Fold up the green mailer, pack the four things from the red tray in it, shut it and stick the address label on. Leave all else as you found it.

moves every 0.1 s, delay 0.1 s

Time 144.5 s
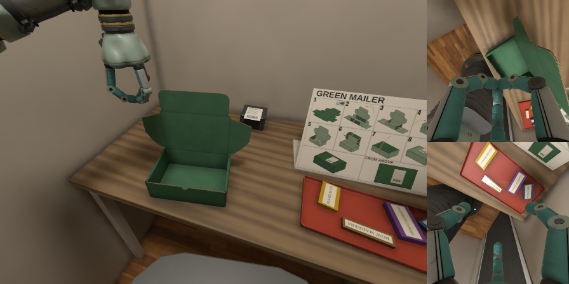C539 R615548307500600500593500465103t500441647i552530647m448530647e634514243 L455553357500600499519501598000t500507633i507496633m494496634e405517314 E508538

B510509521
R498498500 B518517540
B524524553
B527526558
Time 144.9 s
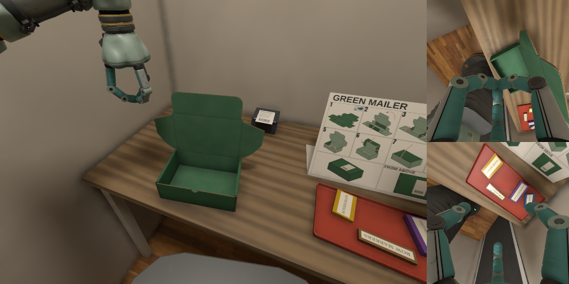C539 R614549308499600500593501464103t500441647i552530647m448530647e633514241 L455552358499600500519500598000t500507633i507496633m494496634e406517316 E508539

B525524552
B518517539
B508508519
hold
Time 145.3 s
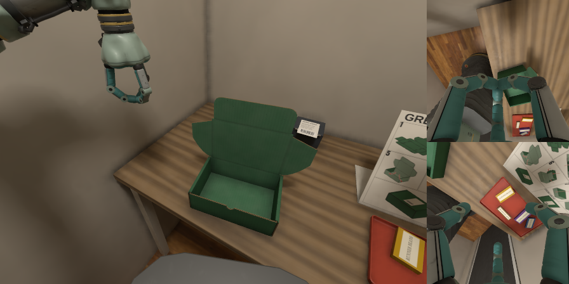C540 R615548306500600499593499465103t500441647i552530647m448530647e636514239 L456554356501600499519501598000t500507633i507496633m494496634e408517311 E508538

hold
hold
hold
hold
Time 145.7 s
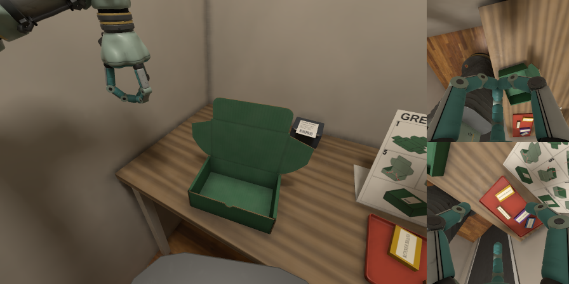C539 R615548307499600500593501464103t500441647i552530647m448530647e633514244 L455552357500600500519500598000t500507633i507496633m494496634e404517315 E508539

hold
hold
hold
hold
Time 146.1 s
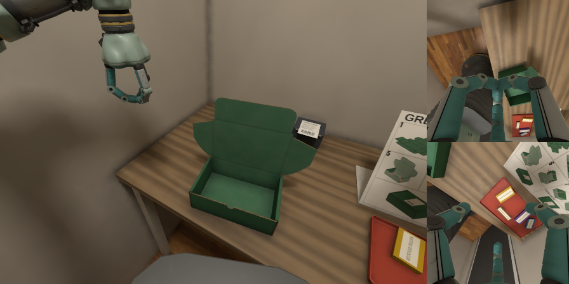C539 R615548306500600500593500465103t500441647i552530647m448530647e634514243 L456553357500600499519501598000t500507633i507496633m494496634e405517313 E508538

hold
hold
hold
E493501
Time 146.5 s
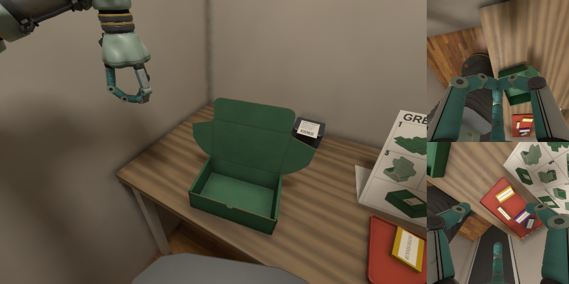C539 R615548307500600500593500465103t500441647i552530647m448530647e634514243 L456553357500600499519501598000t500507633i507496633m494496634e405517314 E508538

E472506
E439514
E406522
E382527
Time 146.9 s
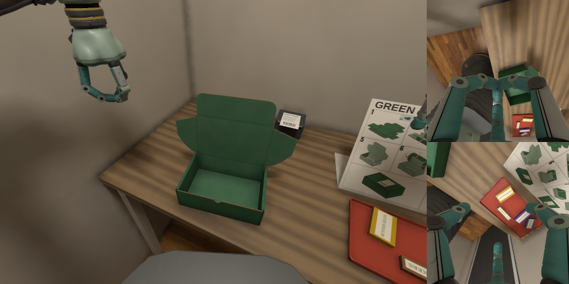C541 R604548322500600500597500478103t500441647i552530647m448530647e631513261 L439552350500600499505501600000t500507633i507496633m494496634e395517300 E500540

E374529
E383527
E410521
Lm504502497 E446512
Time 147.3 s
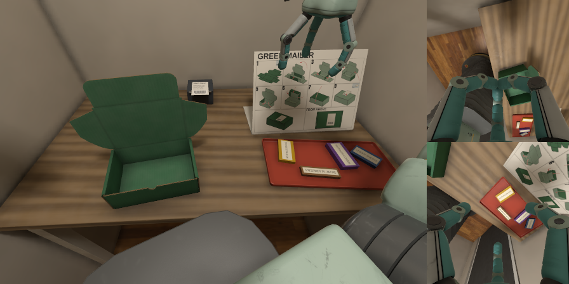C548 R548546361500600499596500527103t500441647i552530647m448530647e601511321 L390550306500600500457501590000t500507633i507496633m494496634e376515241 E472547

hold
hold
hold
hold
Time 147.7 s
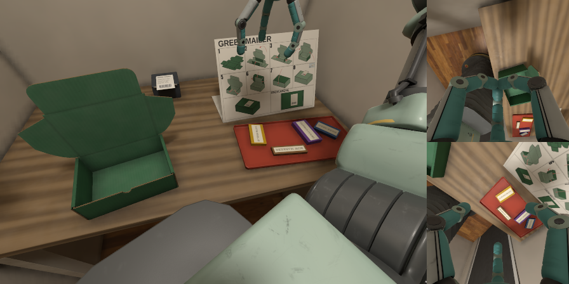C549 R531545366500600499592500540103t500441647i552530647m448530647e589511334 L381550291500600500445501584000t500507633i507496633m494496634e376514225 E464549

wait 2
R511509505e506513504
R522520512e513523505
R531529517e519531505
R534532519e519533504
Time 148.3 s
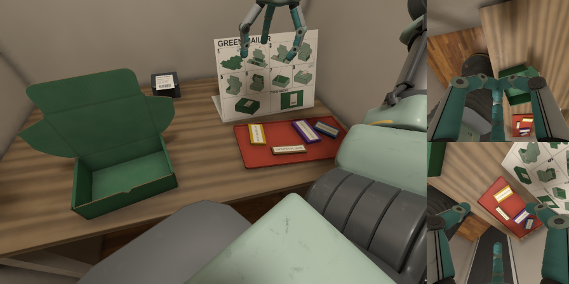C549 R535549369500600500592500540103t500441647i552530647m448530647e591514335 L381550291500600500445501584000t500507633i507496633m494496634e376514225 E464549

R534531519501501500500
R532529518
R522520512
R512510505
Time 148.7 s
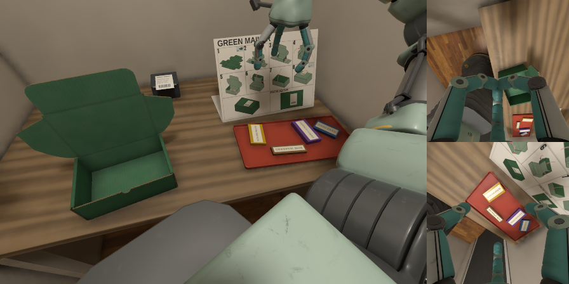C549 R546560376500600500592501539103t500441647i552530647m448530647e597525335 L381550291500600500445501584000t500507633i507496633m494496634e375514224 E464549

hold
hold
hold
hold
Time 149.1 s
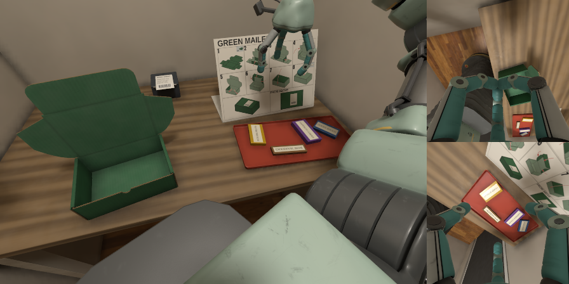C549 R548562377500600500592500539103t500441647i552530647m448530647e599527335 L381550291500600500445501584000t500507633i507496633m494496634e376514225 E464549

hold
hold
R499497497
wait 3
R499521495500506500500t500502500i499499500m501499500
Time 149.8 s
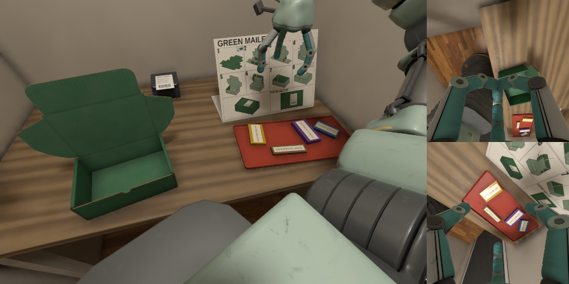C549 R547561376500600500592500539103t500441647i552530647m448530647e599527335 L381550291500600500445501584000t500507633i507496633m494496634e376514225 E464549

R498544492500513500500t500505500i496498500m504497500
R498563489500518500500
R498568489500519500500t500500501i499499500m501499500
R499568489500519500500t500507500i490494500m511494500
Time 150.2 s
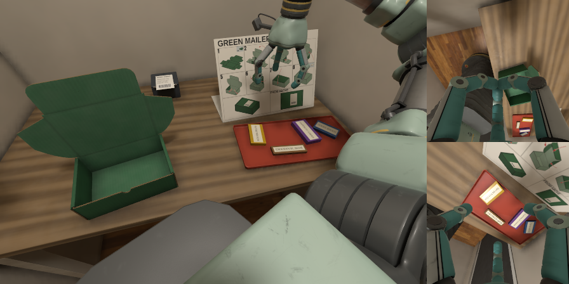C549 R547573375500600500596500529096t500444647i549528647m451528647e602535335 L381550291500600500445501584000t500507633i507496633m494496634e376514225 E464549

R498568489500519500500t500501500i499499500m501500500
R499568491500518500500t500506499i491495499m510495499
R499565492500516500500t500498500i503502500m496502500
R499546494500511501500
